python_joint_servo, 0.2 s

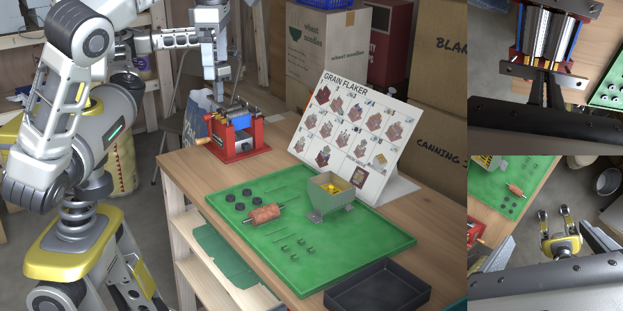R joints 157 -4 -119 61 -19 103 -125, 339 39 506, 0 0 -100, 0 -100 0, 110. L joints 70 118 -71 99 -81 90 22, 206 601 204, 0 0 -100, 64 -77 0, 7. Torso joints 448. Base. Camera 564 -904 817, -18 86 -48, 98 18 -5
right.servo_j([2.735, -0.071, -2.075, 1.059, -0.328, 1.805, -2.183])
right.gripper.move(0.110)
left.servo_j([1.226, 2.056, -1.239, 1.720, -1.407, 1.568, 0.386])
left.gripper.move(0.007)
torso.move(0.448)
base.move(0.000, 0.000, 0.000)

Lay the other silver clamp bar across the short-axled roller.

right.servo_j([2.736, -0.070, -2.075, 1.060, -0.329, 1.804, -2.183])
left.servo_j([1.221, 2.065, -1.272, 1.710, -1.412, 1.536, 0.364])
left.gripper.move(0.000)
